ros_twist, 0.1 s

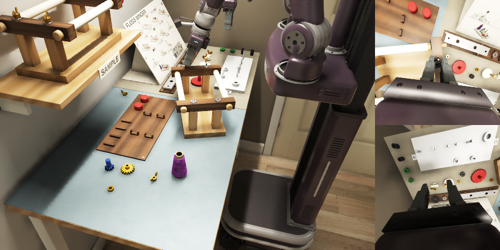R 338 -348 199, -1 0 -100, 1 100 0, 45. L 443 -7 167, 34 3 -94, 10 -99 1, 19. Base. Camera 177 1026 700, 19 -76 -63, -97 -26 1

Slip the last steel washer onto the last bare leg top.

right_twist: {linear: {x: 0.000, y: 0.000, z: 0.000}, angular: {x: 0.00, y: 0.00, z: 0.00}}
right_gripper: {position: 0.045}
left_twist: {linear: {x: 0.027, y: -0.001, z: -0.010}, angular: {x: 0.00, y: 0.00, z: 0.00}}
left_gripper: {position: 0.000}
cmd_vel: {linear: {x: 0.000, y: 0.000}, angular: {z: 0.00}}
